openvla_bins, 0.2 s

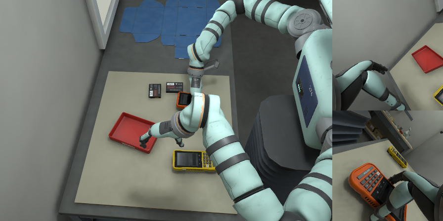R 117 -36 1186, -1 58 82, -15 81 -57, 81, tips 13 -9 104, 18 87 105, 3 88 105. L -9 89 798, 3 58 81, 100 4 -6, 81, tips 13 10 103, 18 -89 104, 3 -90 105. Base. Camera 981, -3 -58 -81

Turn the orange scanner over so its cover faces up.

128 128 128 128 128 128 178 128 134 128 128 120 128 128 122 128 128 128 128 128 128 128 255 128 128 128 128 128 128 128 128 128 128 128 128
